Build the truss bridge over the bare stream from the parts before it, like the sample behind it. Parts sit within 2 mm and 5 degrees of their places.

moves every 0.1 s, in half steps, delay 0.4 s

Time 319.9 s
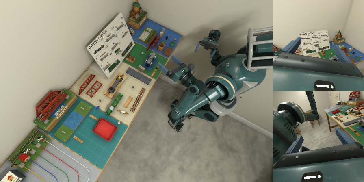C564 R649712430448513415416510553110e717766460 L557664374437510577577523560110e590731314

hold
R500494500 L500494500
R500482500e500482500 L500482500e500482500
R500466500e502464499 L500466500e500466500
R500454500e498456501 L502454499e499454498
R500452500e496456505 L500452500e498450497
R500454500e497458502 L500454500e499454498
R500458500e498458501 L500458500e500458500
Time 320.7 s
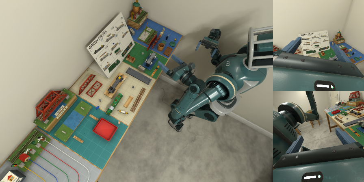C564 R649708430448513415416510553110e717765460 L557661374437510577577523560110e590729314

R500464500e503462498 L500464500e502466503
R500480500e509472492 L500480500e504482507
hold
hold
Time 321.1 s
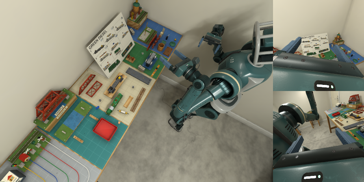C564 R649698430448513415416511553110e716755461 L557650374437510577577523560110e589719313

hold
hold
hold
R491504504502508496500 L495520510498498497460
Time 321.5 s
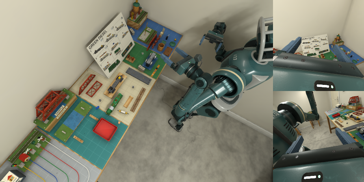C564 R649694430448513415416511553110e717749460 L557647374437510577577523560110e590714314

R480512510503516491500 L491546523495496492460
R470518517506524487500 L487568532493494485460
R464520518506530484500 L484582539491492482460
R463522519508532483500 L482588542491492482460
R464522521508532483500 L482590542491492482466
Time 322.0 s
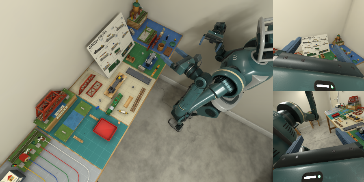C564 R648695430446514417417511555110e718749460 L557649375436511576576523560109e590715314

R465522520508532483500e493496504 L482592542488492482500
R467522519508532483500 L485590543488492482500
R467522519508532483500 L485590543490492480500
R468522521508532483500 L484592541490492480500
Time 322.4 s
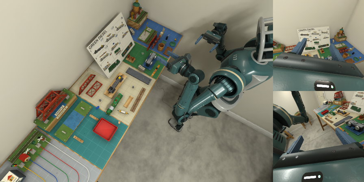C564 R641699434433525430432517572110e719748462 L554666383435524572576517563073e594722315

R469520522508532483500 L484590541490492480500
R470520520508532483500 L484590541490492480500
R470520520508534483500 L484590541490492480500
R469520522508534483500e467488497 L484590541490492480500
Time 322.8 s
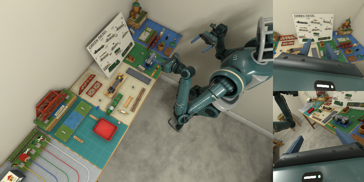C564 R633704439422538451455520587110e717747464 L550686393435539565574512567048e597725315

R471520521508532483500e465488497 L487590542491492482500
R473522520508532483500e469478515 L487590542491492482500
R473522520508532483500e474464533 L484590541490492480500
R472520523508532483500e475454542 L484588541488492482500
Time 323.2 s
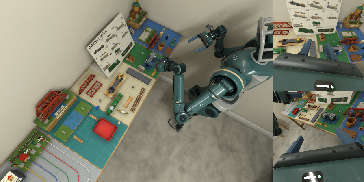C564 R626709443418551474481519596110e711744466 L546707402438554557571507570048e597726316

R472520523508532483500e469446541 L487586539491492482500
R474522522508532483500e468446535 L488578536492494484500
R473520520506530484500e465450523 L490560528492496488500
R474518519505528485500e463454512 L493540519496496493500
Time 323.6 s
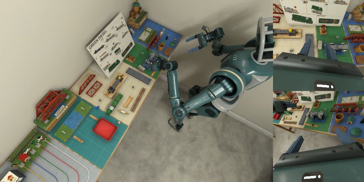C564 R620714448422563497507514599110e705739469 L543727412443566549567503574048e595729324

R481514515504522488500e469464508 L498520508500498496500
R488508510505516492500e478474502
R495504503502508496500e488486500 L500498500500500500500
hold
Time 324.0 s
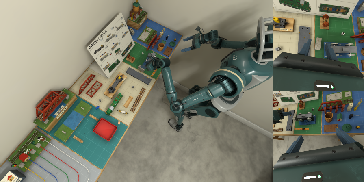C564 R613718453433572519533505594110e697727476 L541744420449576541563501577048e594733334

hold
R500500500
L498502501500500500490
L492516505
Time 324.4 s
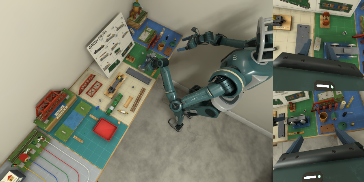C564 R610720455441575530545500589110e692721477 L540747421450577540563500578048e595734336

L484532513499500498500
L487542513
L492542510
L497538502
L498532501
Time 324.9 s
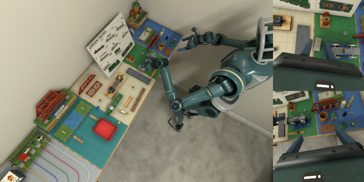C564 R610720455441575529545500589110e692721477 L540748421450577540562500578038e595734336

L500518500
hold
hold
L500500500
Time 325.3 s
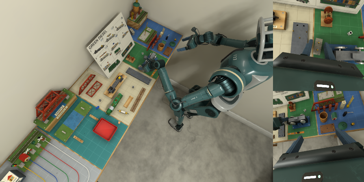C564 R610721455441575529545500589110e692721477 L538757423451578539562500578038e596736338

L500500500500500500480
hold
hold
hold
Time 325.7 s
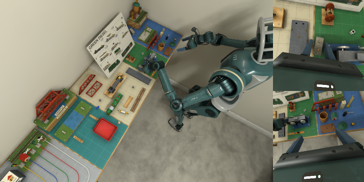C564 R610721455441575529545500589110e692721477 L538760423451578539563500578038e597737337

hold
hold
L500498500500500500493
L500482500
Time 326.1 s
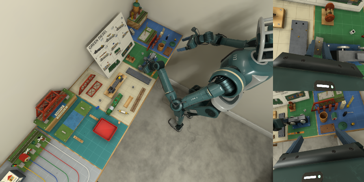C564 R610721455441575529545500589110e692721477 L538760423451578539563500578023e597737337

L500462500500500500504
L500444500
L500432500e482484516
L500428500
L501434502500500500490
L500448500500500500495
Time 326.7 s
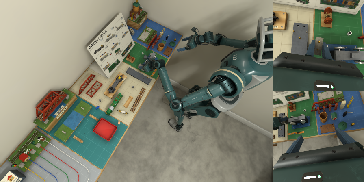C564 R610721455441575529545500589110e692721477 L538754423451578539563500578023e596735338

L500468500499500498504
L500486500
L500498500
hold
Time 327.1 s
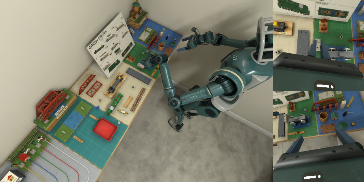C564 R610721455441575529545500589110e693721477 L538739424451578539563500578014e591731341

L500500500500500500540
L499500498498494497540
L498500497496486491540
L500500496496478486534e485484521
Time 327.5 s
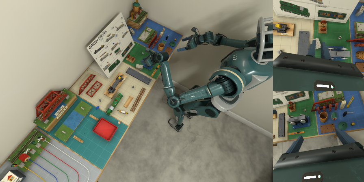C564 R610721455441575529545500589110e693721477 L538736424451578539563500578018e590730342

L498502494494472483500e476470515
L497502492492470481500e473462513
L498504494494468480500e474460515
L498504494497468481500e477464512
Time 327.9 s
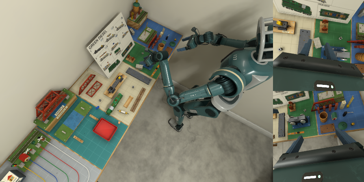C564 R610721455441575529545500589110e693721477 L537736423453581534557499582050e589729344

L498504494499468479500e479464511
L500506493500470478500e482466509
L501506494502470477500e484468508
L501506497502470477500e485470507
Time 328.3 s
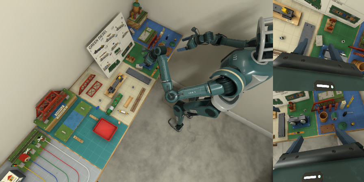C564 R610720455441575529545500589110e693721477 L537737422459589519535496593070e584722348

L501506497503470479500e489478509
L501506497506470480500
L501508497508470478500
L500508500509470480500
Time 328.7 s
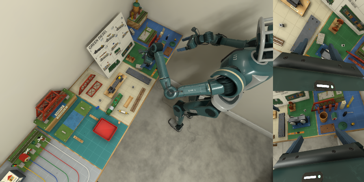C564 R610721455441575529545500589110e693721477 L537738421471595511511492599070e580714350

L500508500509470480500
L502508499510470479500
L502508499510470479500
L501508502508470478500
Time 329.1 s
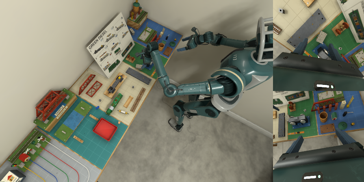C564 R610720455441575529545500589110e692721477 L537739420484598509486488598070e578712352

L499506503508470478500
L498506501509470480500e499496498
L500506500509470480500
L500506500510470479500
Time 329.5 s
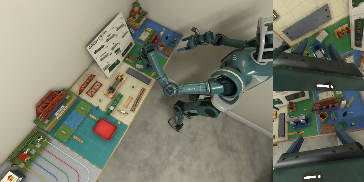C564 R610720455441575529545500589110e692721477 L537741420498599514461486591070e579713354

L501508502511470481500
L498508501510470482500
L498508501510470482500
L498508504514470484500
